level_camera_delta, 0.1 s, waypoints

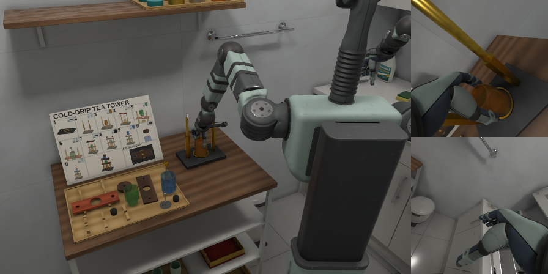R 612 451 1178, 0 100 0, 1 0 100, 81, tips 13 -10 103, 18 89 104, 3 90 105, -11 90 102. L -19 795 1265, 1 100 0, 41 0 -91, 67, tips 13 1 104, 20 -79 105, 5 -79 105, -8 -34 55. Base. Camera 879, 0 52 85, 100 0 0

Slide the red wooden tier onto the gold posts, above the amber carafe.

R500500500 L500491500500500500501t500500500i500500500m500500500r500501499 B500499500
